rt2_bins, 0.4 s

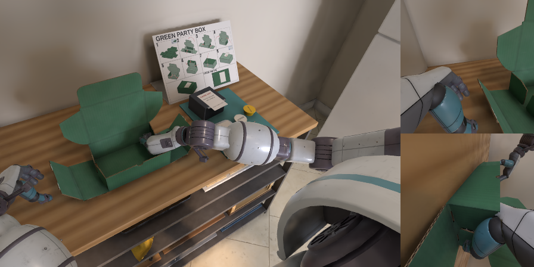R 713 109 889, 84 -14 -53, 12 99 -7, 0, tips 18 47 152, 30 65 154, 6 64 154. L 681 506 910, 14 -46 -88, -99 -10 -11, 60, tips 22 -18 153, 30 -98 155, 6 -98 154. Base. Camera 64 425 1650, 54 -46 -71, -57 -82 9

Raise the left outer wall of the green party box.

0 128 128 128 128 128 128 255 128 128 128 128 128 128 128 128 128 129 122 124 126 127 131 126 128 128 128 128 128 128 128 128 128 128 128 128
